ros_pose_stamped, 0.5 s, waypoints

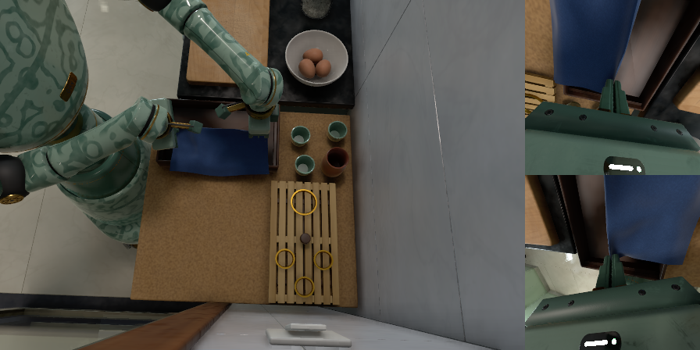R 315 40 71, -2 36 -93, 34 -87 -35, 2. L 524 86 69, -1 0 -100, -22 98 0, 2. Base. Camera 585 -301 914, -2 31 -95, 98 22 4
right_pose: {position: {x: 0.3151, y: 0.0402, z: 0.0711}, orientation: {x: -0.967, y: -0.172, z: -0.023, w: 0.184}}
right_gripper: {position: 0.0018}
left_pose: {position: {x: 0.5243, y: 0.0859, z: 0.0693}, orientation: {x: 0.110, y: -0.994, z: 0.000, w: 0.003}}
left_gripper: {position: 0.0019}
base: {forward: 0.0000, left: 0.0000, turn_left: 0.000}

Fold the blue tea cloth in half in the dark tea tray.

right_pose: {position: {x: 0.3044, y: 0.0917, z: 0.0309}, orientation: {x: -0.971, y: -0.142, z: -0.053, w: 0.184}}
right_gripper: {position: 0.0002}
left_pose: {position: {x: 0.5144, y: 0.1382, z: 0.0292}, orientation: {x: 0.110, y: -0.994, z: -0.001, w: 0.003}}
left_gripper: {position: 0.0004}
base: {forward: -0.0001, left: 0.0005, turn_left: 0.000}
